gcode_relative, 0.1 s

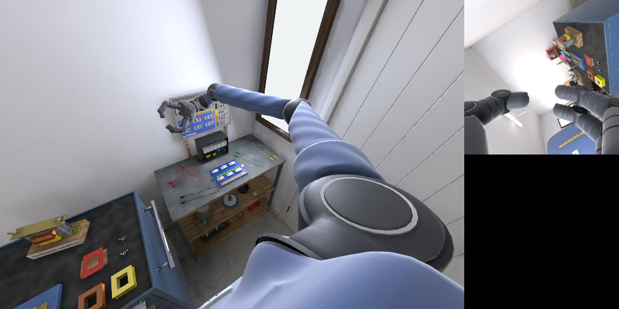R 816 -249 1271, -19 98 -3, -53 -13 -84, 34, tips 0 -29 159, 15 27 160, -15 27 160. Base. Head -41 41. Camera 121 -65 1642, 56 -49 -67, -66 -75 0

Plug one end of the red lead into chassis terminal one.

G91 G1 X1.7 Y5.7 Z-22.5 A-4.3 B2.5 C-1.3 S34.4
